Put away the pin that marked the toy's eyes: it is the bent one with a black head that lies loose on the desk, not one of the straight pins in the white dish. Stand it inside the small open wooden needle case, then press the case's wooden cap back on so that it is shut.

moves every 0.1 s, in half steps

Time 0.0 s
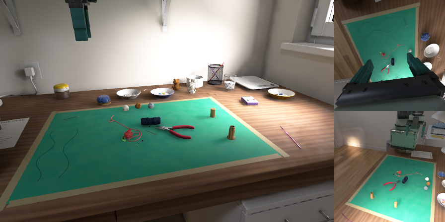C524 R445514403500600500475500597094e397403362

R500500500500500500460
R508510496498498503460
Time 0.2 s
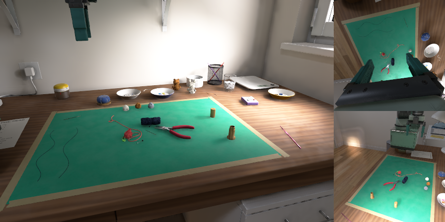C524 R445514403500600500475500597083e397403362

R520528489493492510460
R534546482490486518468
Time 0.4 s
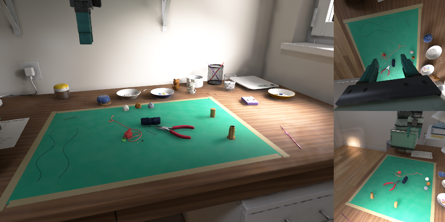C524 R448517402495600497472502596055e401404364

R547562477486482524500
R552572473484480528500
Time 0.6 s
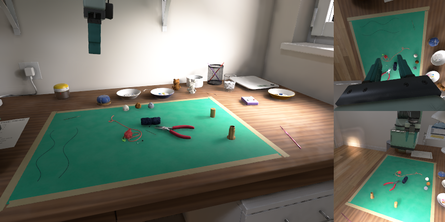C524 R451522400489599493467503594044e410409368

R552576473484480528500
R552574473485480526500
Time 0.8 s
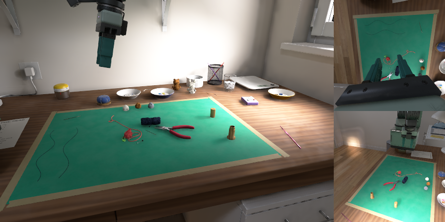C524 R458532396477596484457505590044e421417372

R551574472484480528500
R550576473484480528500
